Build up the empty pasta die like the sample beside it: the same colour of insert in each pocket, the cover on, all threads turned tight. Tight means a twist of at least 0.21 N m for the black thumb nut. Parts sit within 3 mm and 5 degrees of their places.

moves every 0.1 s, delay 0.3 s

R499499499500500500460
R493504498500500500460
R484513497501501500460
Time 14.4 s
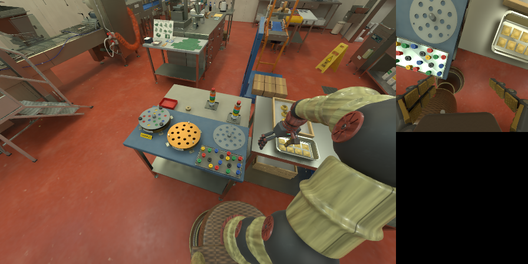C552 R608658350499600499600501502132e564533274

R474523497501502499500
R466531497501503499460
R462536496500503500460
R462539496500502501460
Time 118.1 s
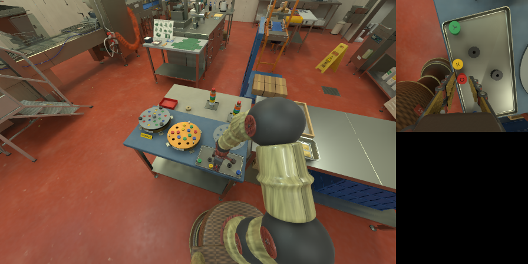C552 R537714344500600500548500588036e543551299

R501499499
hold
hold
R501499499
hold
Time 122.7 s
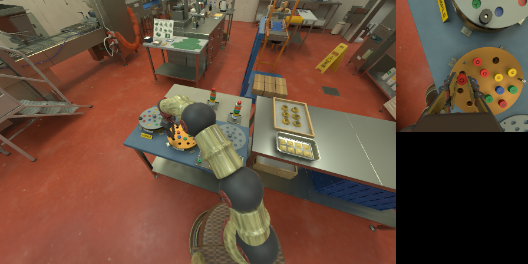C552 R457696400500600500548500588026e505574322

R501511498
R501511499501500500510
R501507499
R501501499
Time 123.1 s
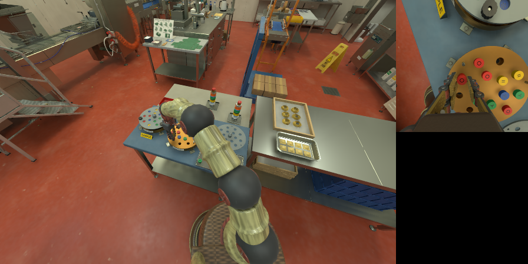C552 R457703400500600500548500588026e504577324

hold
hold
hold
hold
hold
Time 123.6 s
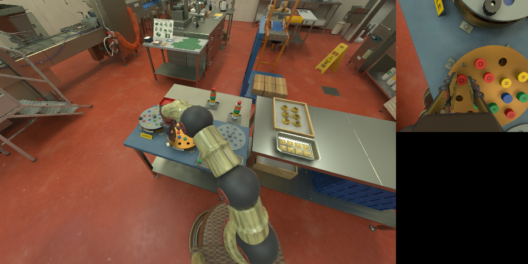C552 R457706400500600500548500588026e503579325

hold
hold
hold
hold
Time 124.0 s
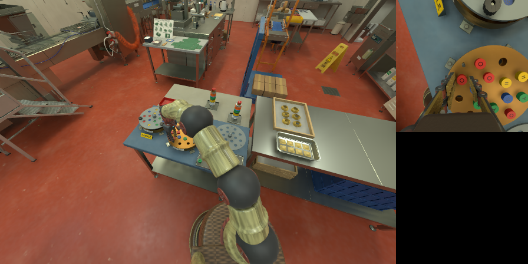C552 R457706400500600500548499588036e503579325

R501497499
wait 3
R502486498
R504474497
R514467489
R528472478
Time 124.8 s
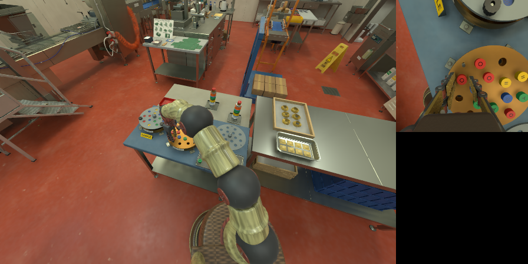C552 R457706400500600500548499588036e503579324

R537482472
R541493469
R543499468
R543499468
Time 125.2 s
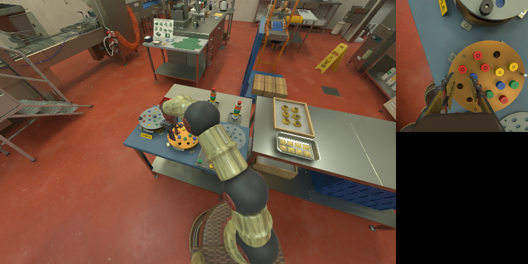C552 R463695395500600501548499588036e509569318

R543499468
R543498467
R543498467
R543499467
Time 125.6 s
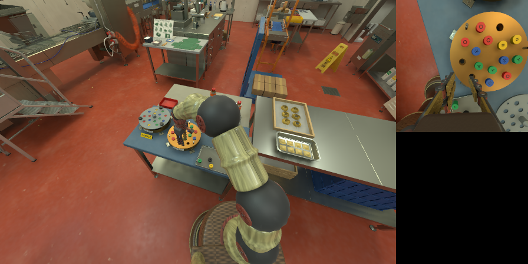C552 R480694383500600501548499588036e518558310

R543500468
R542501468
R542503468
R542507468
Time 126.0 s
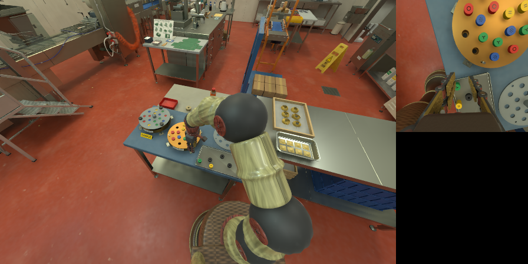C552 R498694369500600501548499588036e528550300

R540512470
R535518474
R523519483
R512517491
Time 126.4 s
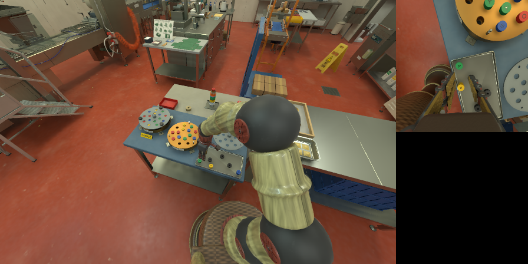C552 R516696355499600501548499588036e536545292

R504510497
hold
R501498499
hold
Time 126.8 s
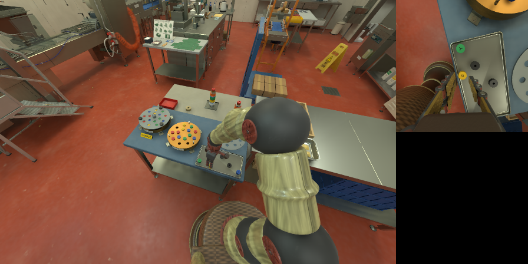C552 R526704348500600501548500588036e539547293

R502499499
R502506500
R502513500
R502515500
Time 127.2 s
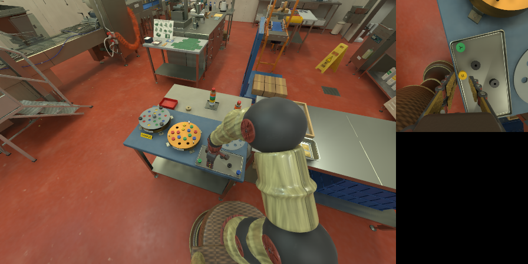C552 R526705347500600500548500588036e539547293

R501513500
R501511498
R501509499
R501505500
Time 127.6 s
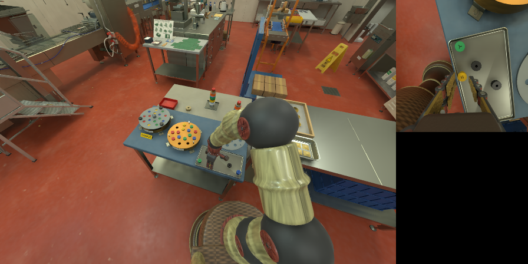C552 R527710348500600500548500588036e539550297

R501501499
hold
R501498499500500500481
hold
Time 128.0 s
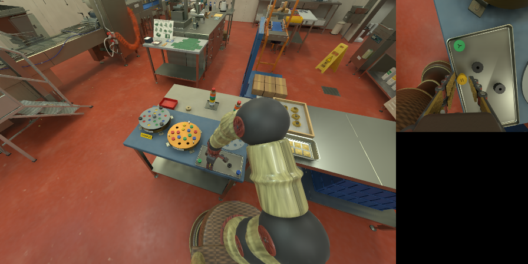C552 R527715348500600500548500588036e538553301

R501499499
hold
hold
hold
hold
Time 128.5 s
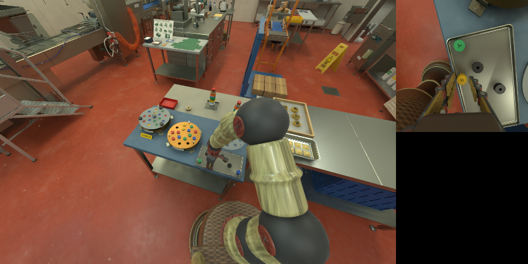C552 R527715348500600500548500588036e538553301

hold
hold
hold
hold
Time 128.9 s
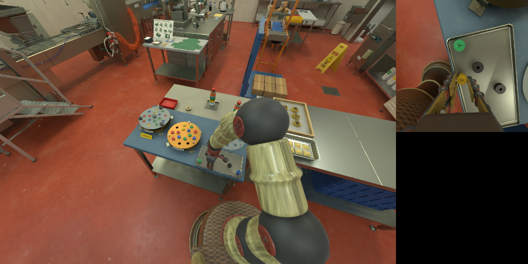C552 R527715347500600500548500588026e538553301

hold
R499486501
R495472503
R486462509
R476460516
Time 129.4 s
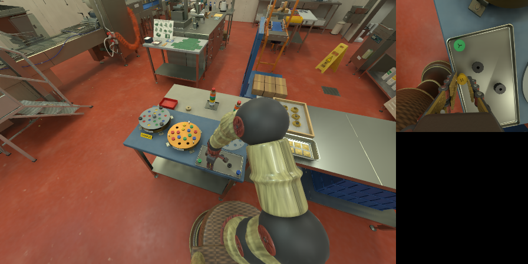C552 R527714347500600500548500588026e538553301

R467466525
R461476529
R458486531
R457490531
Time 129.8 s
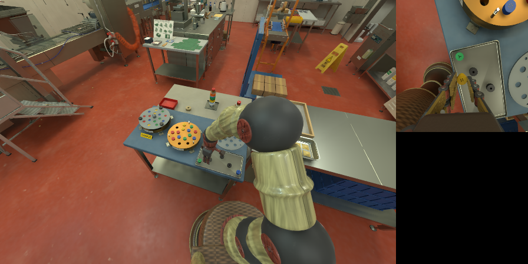C552 R519699354501600501548499588026e537547294

R456493531
R456496530
R457499530
R457499531
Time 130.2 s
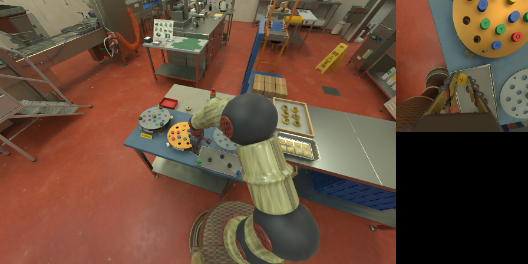C552 R501693367501600500548500588026e530549298

R457500531
R460501529
R470503521
R481503514
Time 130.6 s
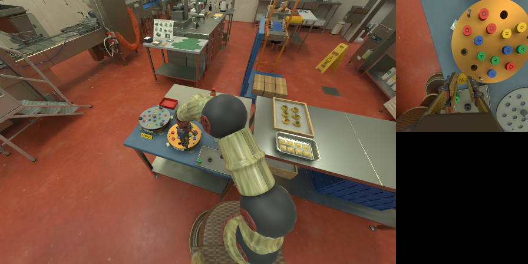C552 R482693381501600500548500588026e520556308

R491501506
Re496501507
hold
hold
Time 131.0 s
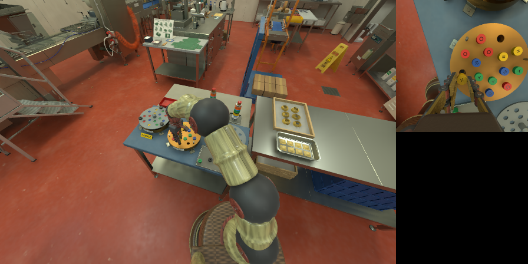C552 R470695389501600500548500588026e513564315

R502507500
R503515501
R502518500
R501514499
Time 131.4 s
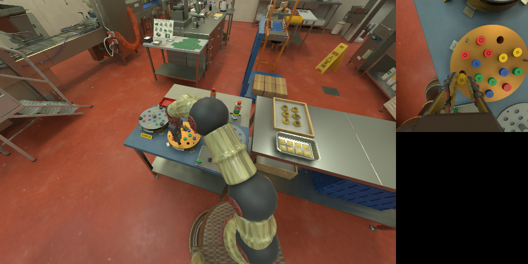C552 R469695390500600500548500588026e512564316

R501512498
R502510498500500501510
R502506498
R501502499500500500500
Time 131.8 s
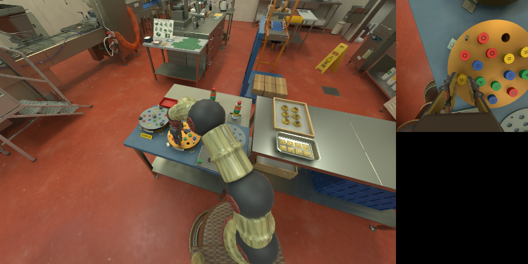C552 R470703390501600500548500588026e511568318

hold
hold
hold
hold
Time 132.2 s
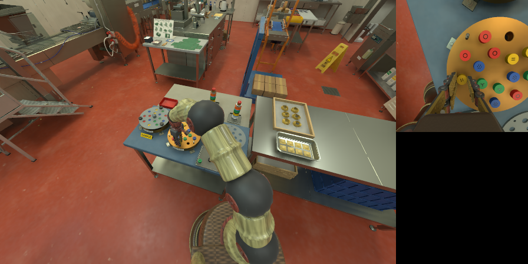C552 R470706390500600500548500588029e510570319

hold
R503488497
R507478494
R517474486
R527478477
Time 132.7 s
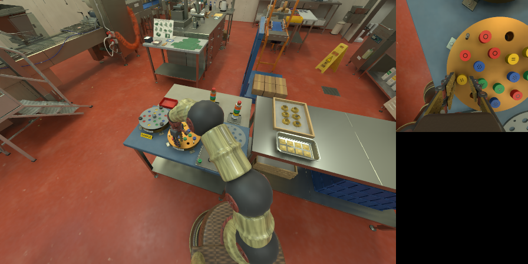C552 R470706390500600500548500588036e510570319

R533487471
R536494469
R537499468
R537499468
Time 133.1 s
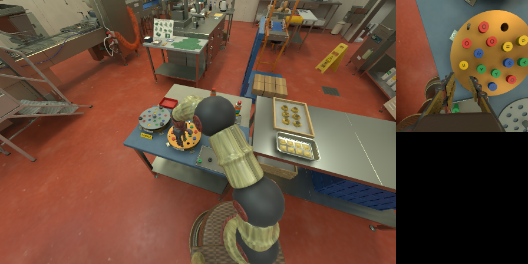C552 R478697383500600501548500588036e515561313

R538499467
R537500468
R533507471
R528515475
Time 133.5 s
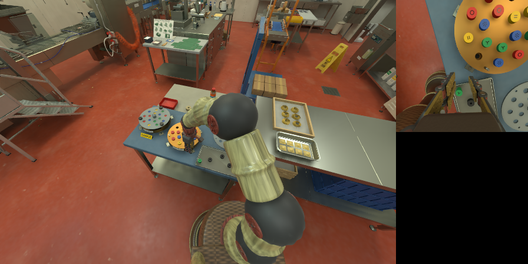C552 R493697369500600501548500588036e524553304

R518518485e501504508
R508516493e497506512
R502509498
hold
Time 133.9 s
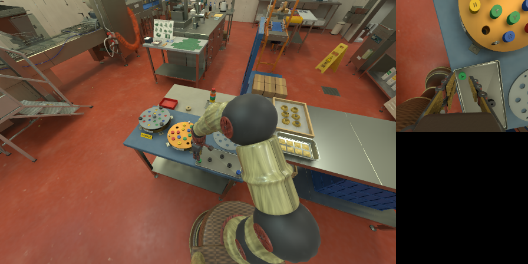C552 R506702358500600500548500588036e530549299

hold
R502497498
hold
hold
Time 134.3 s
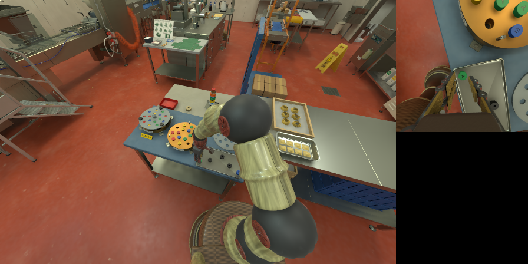C552 R507706357500600500548500588036e529551301

R501499500
hold
R501499499
hold
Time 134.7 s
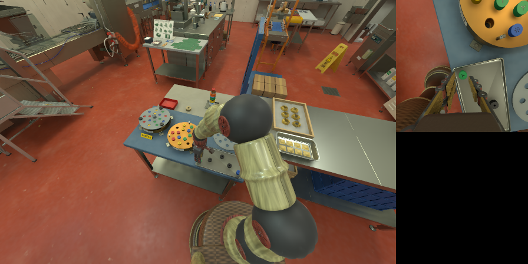C552 R507706357500600500548500588036e529551301

hold
R501506500
R502513501
R502515501
R501513500
R501511498
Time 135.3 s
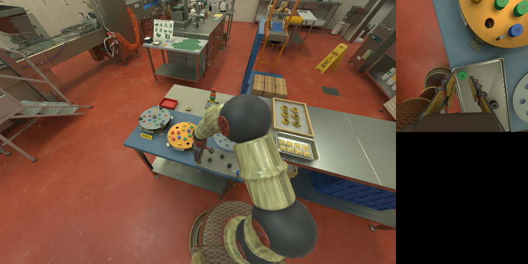C552 R507707358500600500548500588036e529552302

R501509498
R501504500
hold
hold
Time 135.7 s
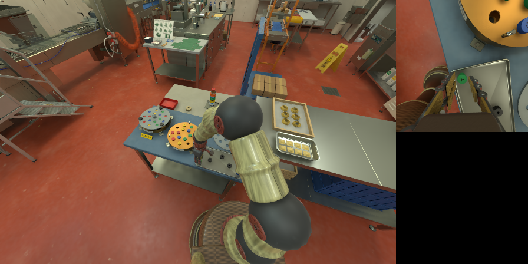C552 R507714358500600500548500588036e528556306

R501498498500500500481
hold
R501499499
hold
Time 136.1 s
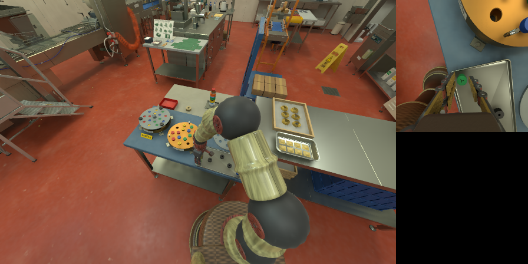C552 R507716358500600500548500588036e527557307

hold
hold
hold
hold
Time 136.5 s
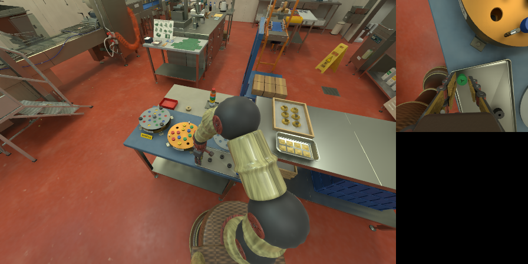C552 R507716358500600500548500588028e527557307

hold
hold
R500487500
R499474502
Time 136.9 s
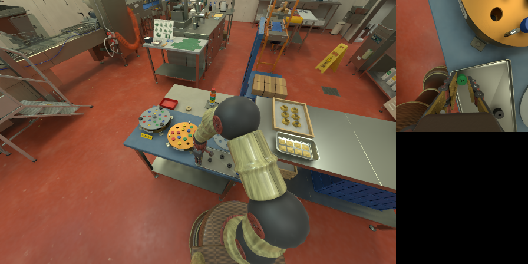C552 R507716358500600500548500588026e527557307

R495462508
R490459514
R483464525
R477474533
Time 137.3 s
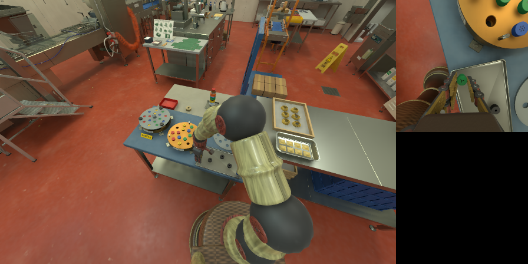C552 R507709359500600500548500588026e528554304

R474485539
R473493540
R474498538
R475500535
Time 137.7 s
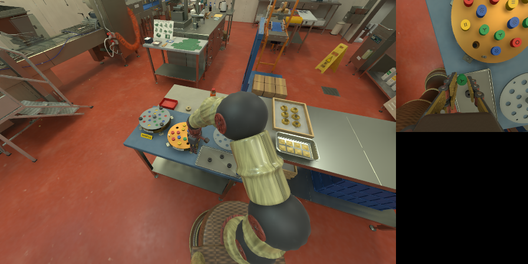C552 R498695371501600500548500588026e527551303

R481502526
R489504516
R496501507
hold
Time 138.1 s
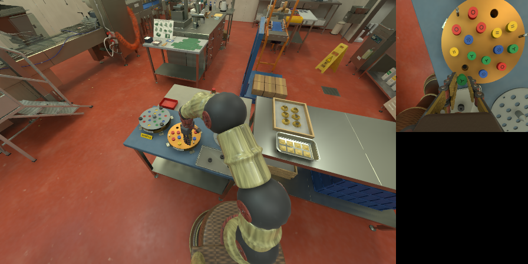C552 R487695387501600499548501588026e521558313

R501498499
hold
hold
hold
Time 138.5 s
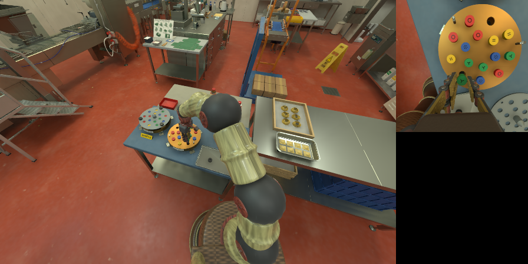C552 R485696390500600500548500588026e519561316

R502506500
R502514500
R502517500
R501514500
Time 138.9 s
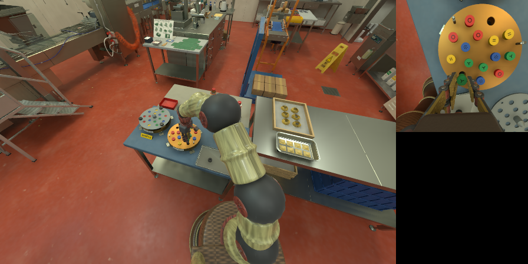C552 R485697390500600500548500588026e519562316

R501511499
R501511499501500500510
R501507499
R501502499
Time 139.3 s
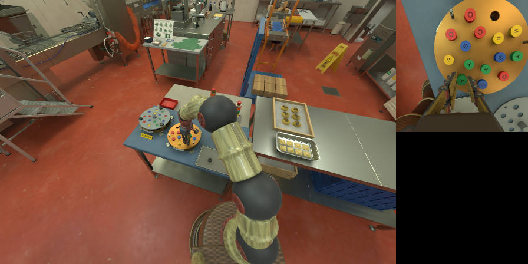C552 R485704391500600500548500588026e518565319

hold
hold
hold
hold
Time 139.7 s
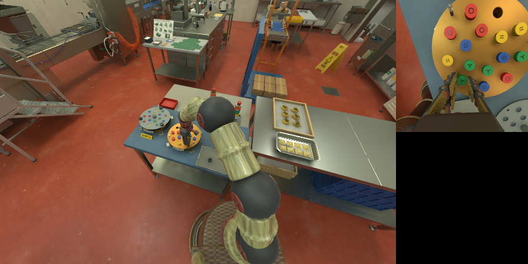C552 R485707391500600500548500588026e517567320

hold
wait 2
R501497498
hold
hold
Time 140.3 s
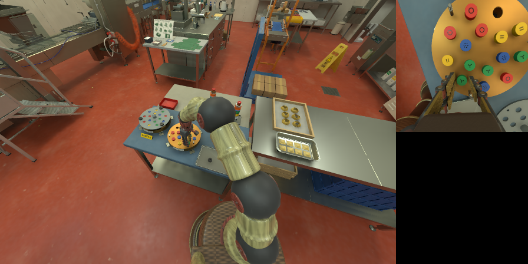C552 R485707391500600500548500588036e517567320

hold
R501486499
R503473498
R515467491
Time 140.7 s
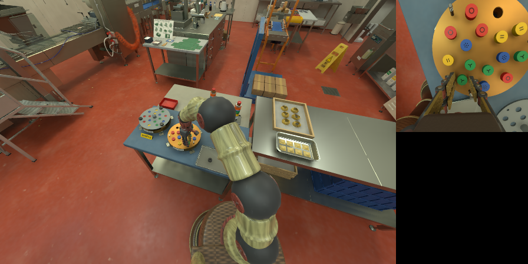C552 R485707390500600500548500588036e518567320

R529471481
R540482475
R546493472
R548499471
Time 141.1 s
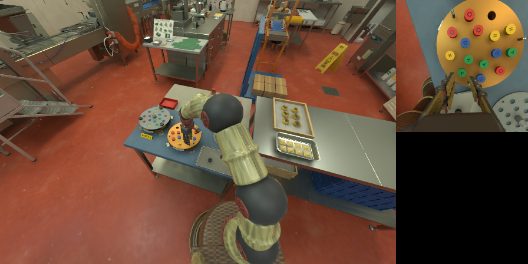C552 R490697388500600500548499588036e521561315

R547499472
R547499471
R548498470
R548498470
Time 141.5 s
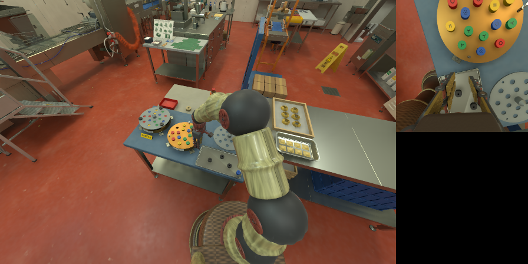C552 R508694376500600501548500588036e530552306

R548498471
R548499471
R548500471
R548501471
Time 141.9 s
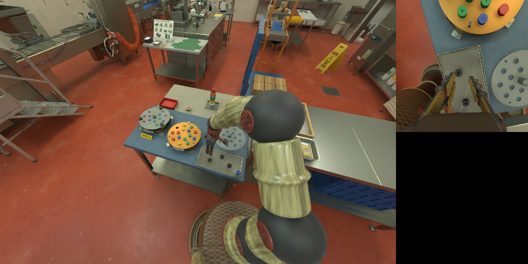C552 R528694364499600501548500588036e540546298

R548502471
R548504471
R547507471
R545512472
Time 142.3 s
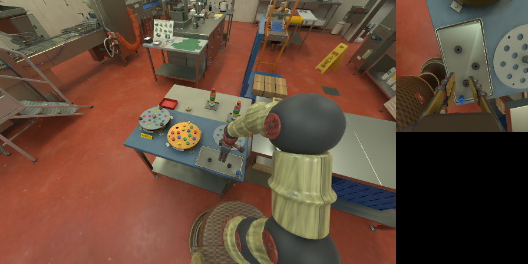C552 R548695352499600501548500588036e548543290

R541517476
R529519483
R515518491
R505510497
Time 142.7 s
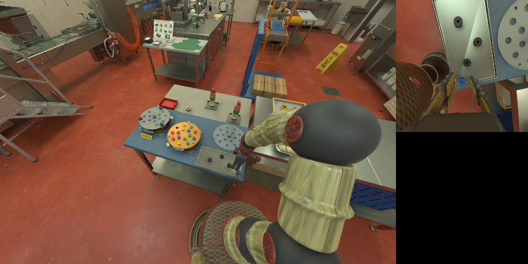C552 R567700340499600501548500588036e556542285

R501503498
hold
hold
hold
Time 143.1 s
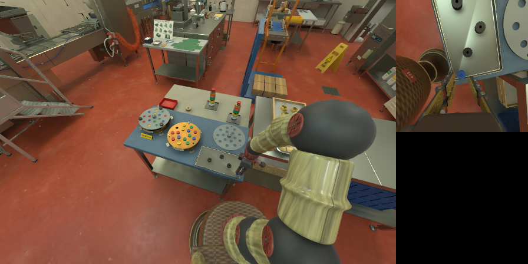C552 R572706336499600500548500588036e560545288

hold
R500499500
R500499501
R500499500
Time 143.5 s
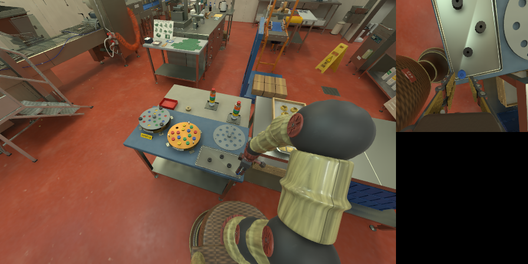C552 R573706336500600500548500588036e560545289

R500499499
hold
hold
R499506499
R499514498
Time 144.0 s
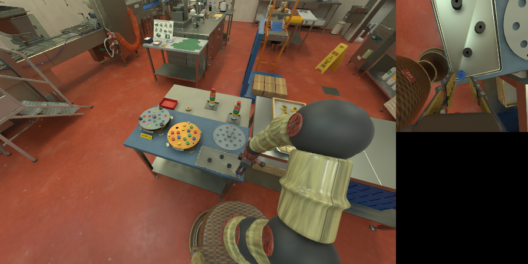C552 R572706336500600500548500588036e560545289

R499516498
R500513499
R500511499
R500509499
